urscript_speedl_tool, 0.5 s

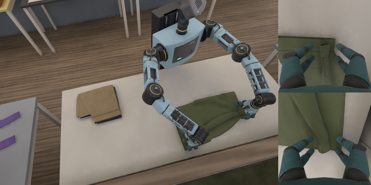R 242 1008 274, -4 99 16, 22 17 -96, 57, tips 18 -37 131, 19 37 131, -19 37 131, -19 -37 131. L 625 1008 455, -3 99 13, 22 13 -97, 57, tips 19 37 131, 19 -37 131, -19 -37 131, -19 37 131. Base. Camera 1041, -5 85 53, 100 6 0

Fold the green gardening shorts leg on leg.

speedl(in_tool([-0.001, 0.033, -0.034, -0.23, 0.00, 0.00]), a=5) # right
rq_move(125) # right
set_thumb([0.000, 0.000, 0.000]) # right
set_index([0.000, 0.000, 0.000]) # right
set_middle([0.000, 0.000, 0.000]) # right
set_ring([0.000, 0.000, 0.000]) # right
speedl(in_tool([0.001, 0.035, -0.032, -0.20, 0.00, 0.00]), a=5) # left
rq_move(127) # left
set_thumb([0.000, 0.000, 0.000]) # left
set_index([0.000, 0.002, 0.001]) # left
set_middle([0.000, 0.000, 0.000]) # left
set_ring([0.000, 0.000, 0.000]) # left
set_base([0.000, 0.000, 0.000])
